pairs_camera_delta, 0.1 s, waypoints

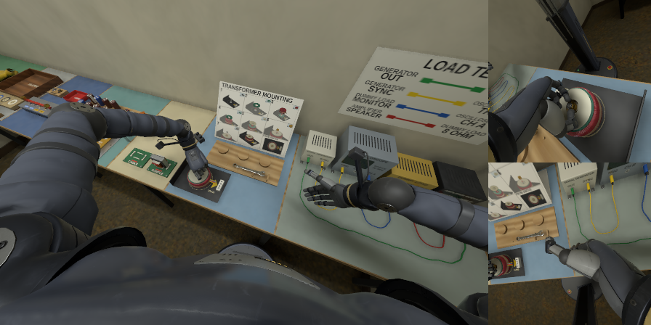R 196 109 531, -81 32 49, 49 -7 87, 30, tips 86 61 87, 21 106 124, 4 107 125, -13 107 121, -29 103 103. L -213 52 761, 0 55 84, -50 -73 47, 8, tips 18 -30 106, 19 -63 109, 7 -44 64, -10 -41 57, -22 -42 51. Base. Head 10 57. Camera 734, 0 -54 -84

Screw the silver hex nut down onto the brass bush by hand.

R: position x=-1 y=+0 z=+0 grip=+1 thumb thumb_x=+0 thumb_y=+0 thumb_z=+0 index index_x=+0 index_y=-1 index_z=+0 middle middle_x=+0 middle_y=+0 middle_z=+0 ring ring_x=+0 ring_y=+0 ring_z=+0 little little_x=+1 little_y=+1 little_z=-1 | L: position x=+0 y=+1 z=+0 rotation rx=+0.0 ry=-6.9 rz=-10.8 grip=+1 thumb thumb_x=+0 thumb_y=+1 thumb_z=+0 index index_x=-1 index_y=-1 index_z=-1 middle middle_x=+0 middle_y=+1 middle_z=+9 ring ring_x=+0 ring_y=+0 ring_z=+5 little little_x=+1 little_y=+3 little_z=+7 | base forward=+0 left=+0 turn_left=+0.0 | head pan=-0.3 tilt=-0.9
